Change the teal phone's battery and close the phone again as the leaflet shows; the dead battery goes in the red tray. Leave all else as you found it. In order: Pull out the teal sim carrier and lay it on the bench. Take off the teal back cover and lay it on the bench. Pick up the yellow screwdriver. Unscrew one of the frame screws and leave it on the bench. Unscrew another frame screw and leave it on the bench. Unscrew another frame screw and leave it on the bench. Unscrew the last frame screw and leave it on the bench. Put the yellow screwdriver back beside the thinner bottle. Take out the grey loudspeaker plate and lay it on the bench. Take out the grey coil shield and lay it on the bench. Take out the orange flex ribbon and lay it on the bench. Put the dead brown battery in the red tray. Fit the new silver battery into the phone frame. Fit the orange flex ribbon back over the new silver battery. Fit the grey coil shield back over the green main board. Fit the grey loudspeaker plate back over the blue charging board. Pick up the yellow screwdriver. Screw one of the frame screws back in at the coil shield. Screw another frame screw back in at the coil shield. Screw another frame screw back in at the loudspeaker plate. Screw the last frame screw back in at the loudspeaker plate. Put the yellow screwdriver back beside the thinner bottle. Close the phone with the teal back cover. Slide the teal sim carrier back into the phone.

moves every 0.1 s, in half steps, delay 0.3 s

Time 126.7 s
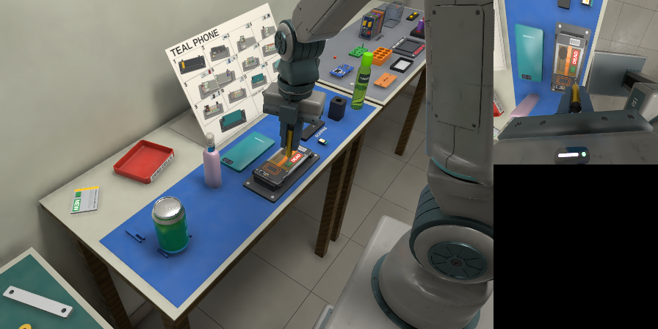C541 R528630409500600499582500442014e553512350

R502500499500626500500
R502500499499628498500
R499500498499628498500
R499500498499626498500e462510480
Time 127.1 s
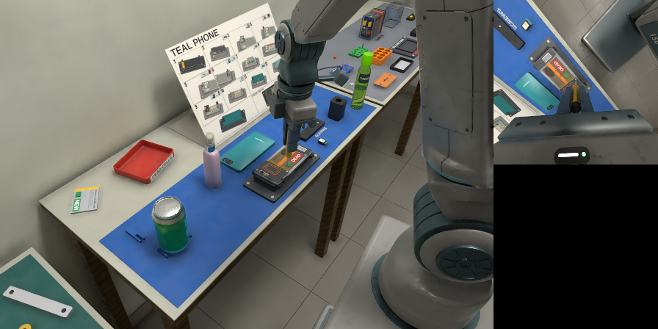C541 R528630409500600500506500400014e550512347

R499500498500626497500
R499500498500618497500e430524465
R498500501500576500500
R498500501500530500500e469512485
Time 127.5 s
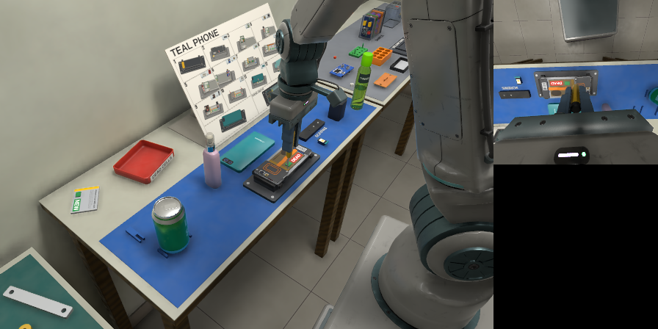C541 R528630409500600500426500433014e542514343

R501500502500506500500
R500500500
hold
hold
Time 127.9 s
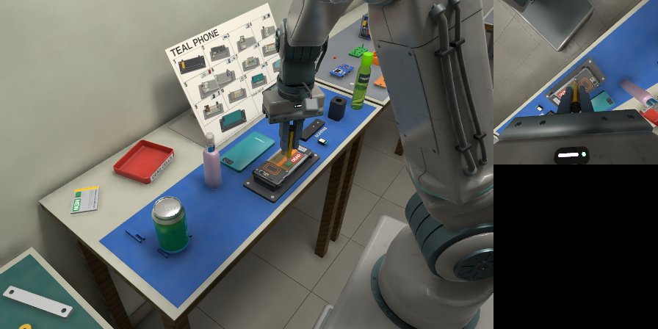C541 R528630409500600500404500473014e535517340

hold
R500504500
R500506500e486508499
R500508500e480510496
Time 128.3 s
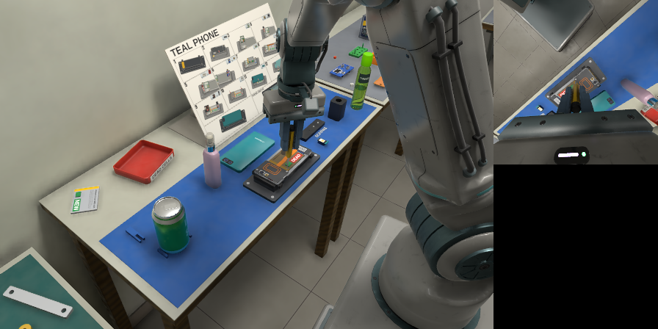C541 R528630409500600500404500473014e535517340

R500506500e479510494
R500506500e482510497
R500506500500492500500e482510497
R500506500500450500500e504498505
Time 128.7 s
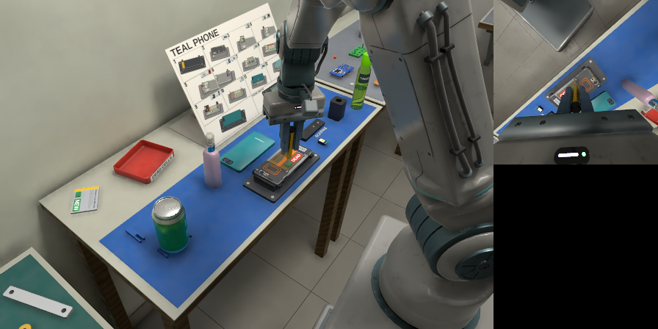C541 R528631409500600500404500473014e531519339

R501506502501404502500
R503506500500380503500
R501504502500374503500
R501504502501372502500
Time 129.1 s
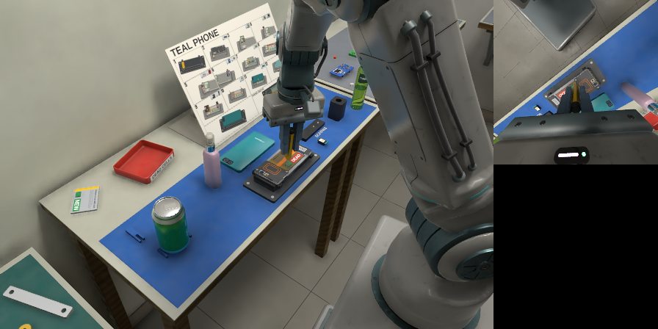C541 R528632409501600500412501452014e533518340

R500504500501370502500
R500504500501372502500
R500504500500372500500
R498504501500372500500
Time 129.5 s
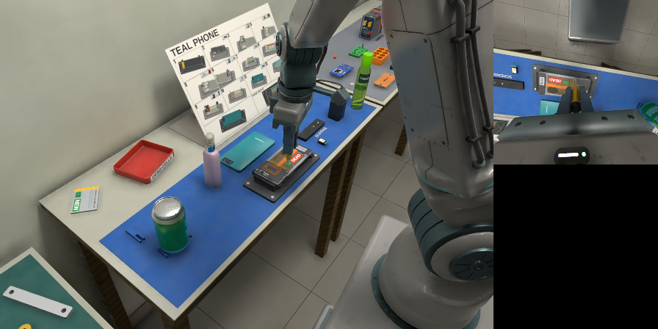C541 R528632409500600500481500402014e543514345

R498504501500372500500
R500504500498372501500
R500504500498372501500
R500504500500372500500
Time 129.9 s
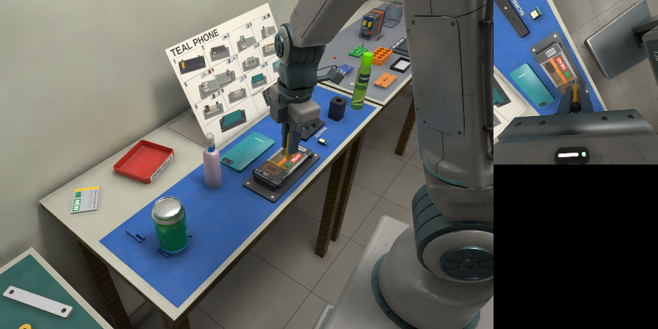C541 R528632409500600500565500424014e549513348

R500504500500370500500
R500504500500370500500
R500504500500372500500
R499504498500372500500
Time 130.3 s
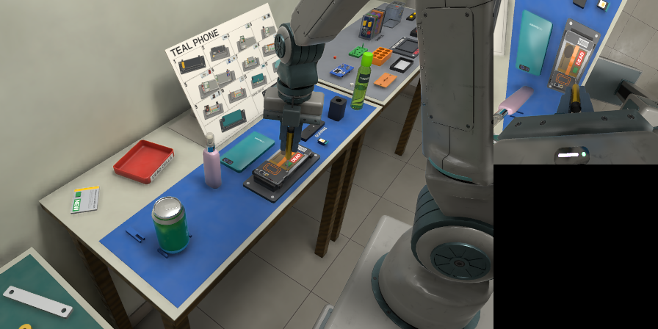C541 R528632409500600500600500503014e553512351

R499504498500372500500
R500504497500372500500
R502506499501372502500
R502506499500372500500
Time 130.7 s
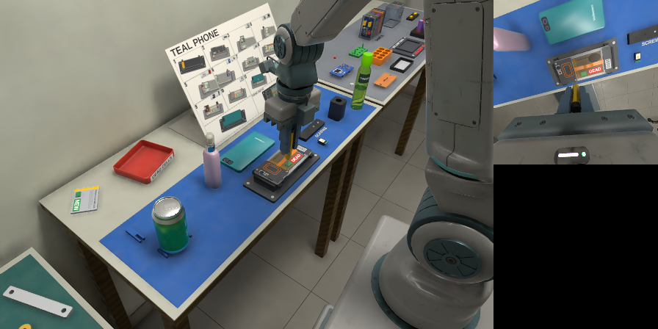C541 R527632409500600500560500580014e556512353

R502504499500372500500
R502504499500370500500
R502506499500370500500
R502506499500372500500
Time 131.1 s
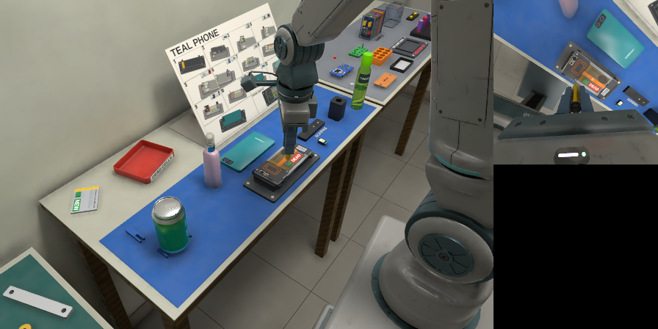C541 R527632409500600500475500597014e558511354

R502506499500380500500
R502506499501422502500
R502506499500468500500
hold
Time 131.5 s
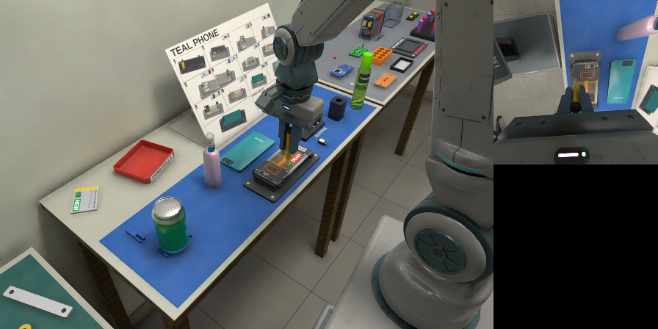C541 R527632409500600500409500541014e560511355

R500506500
hold
hold
R500500500
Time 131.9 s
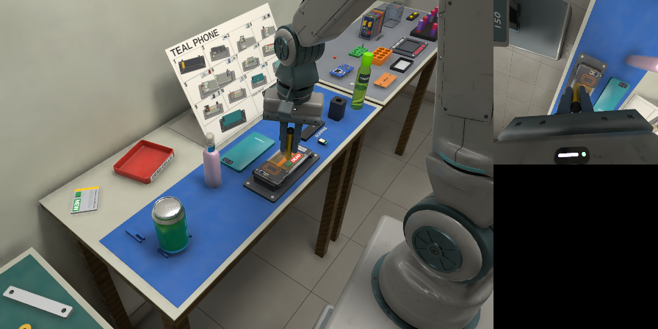C541 R527632409500600500402500518014e561511355

R500494500500506500500
R500494500500548500500
R500496500502596499500
R498500501502622499500
R498500501500626500500
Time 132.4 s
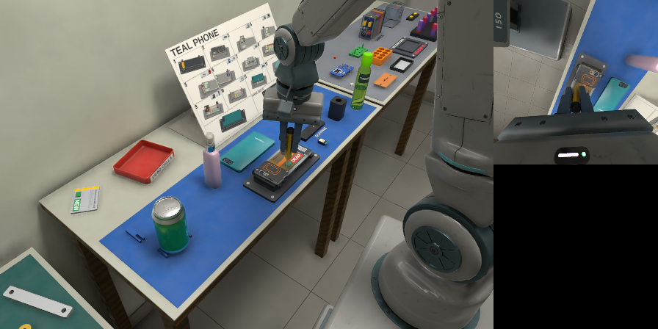C541 R528631409500600500403500523014e561511355

R498500501500626500500
R498498501499626498500
R498498501499626498500
R501500502500626500500
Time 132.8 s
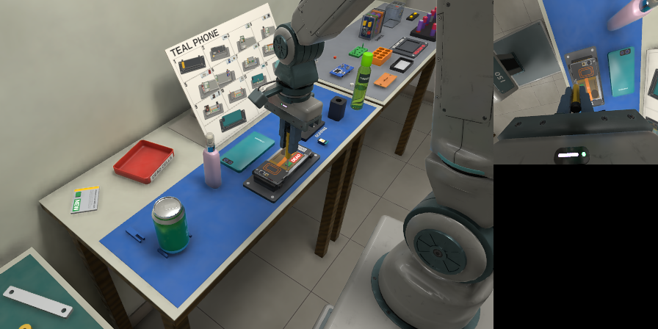C541 R527631409500600500452500588014e559511354

R503500503500626500500e485502492
R501500502500628500500
R501500502499626498500
R503500500499626498500
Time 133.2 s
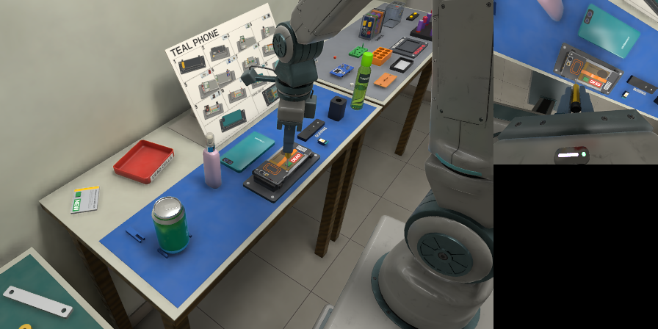C541 R527631409500600500538500592014e557511352

R501500502499626498500
R500500500502628499500
R503500500502628499500
R502500499500626500500
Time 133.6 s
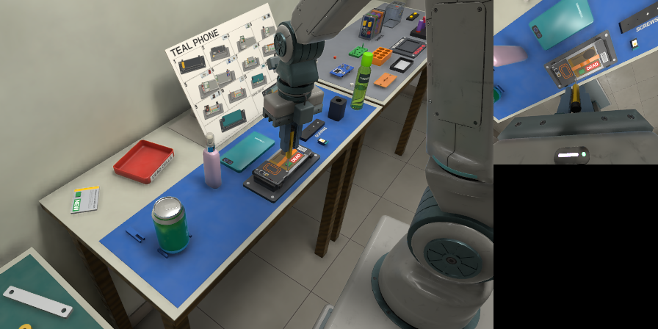C541 R528631409500600500596500528014e554512351

R502500499500626500500
R502500499499626498500
R502500499499628498500e475504487
R500500500500626500500
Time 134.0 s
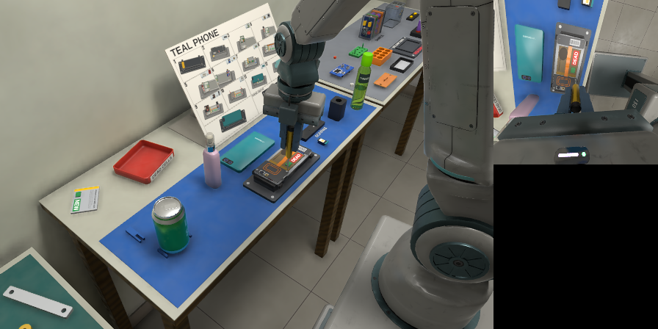C541 R528631409500600500582500443014e552512349

R499500498502626499500
R500500497500626500500
R500500497499628498500
R499500498499628498500e458514478
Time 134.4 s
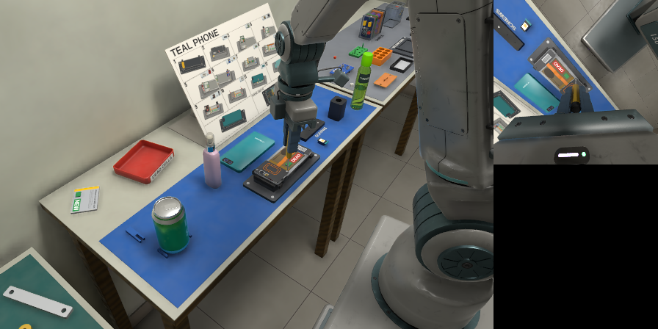C541 R528631409500600500495500400014e547513347

R499500498499626498500
R499502498500618497500e421532463
R500506500500576500500e423534469
R497510500500522500500
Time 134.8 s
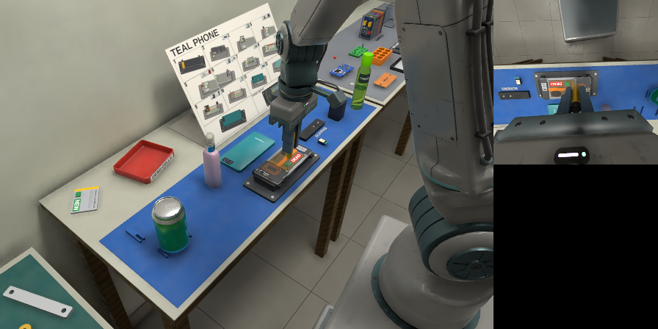C541 R528631409500600500425500433014e540515342

R501508502500456500500
R504506502500404500500
R504506502501376502500
R503506503501370502500
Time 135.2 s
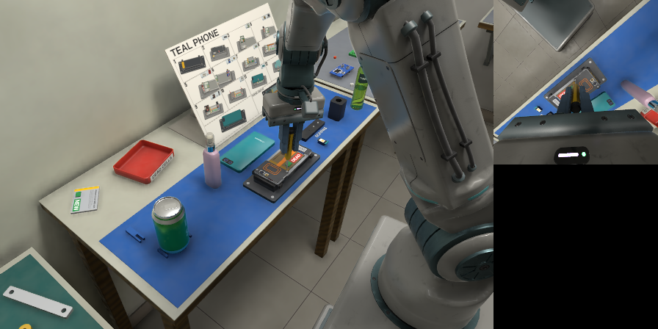C541 R528631409500600500405500468014e531519339

R503506503501370502500
R500506503503370500500
R500506503503370500500
R500506503501370502500
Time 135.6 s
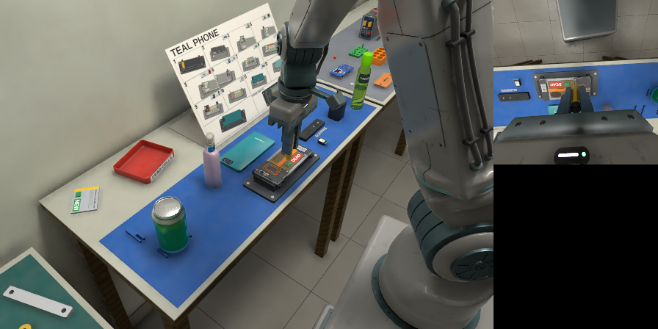C541 R528631409500600499460499409014e542515344

R500506503501370502500
R500506503501370502500
R498506501501370502500
R497506503500370500500
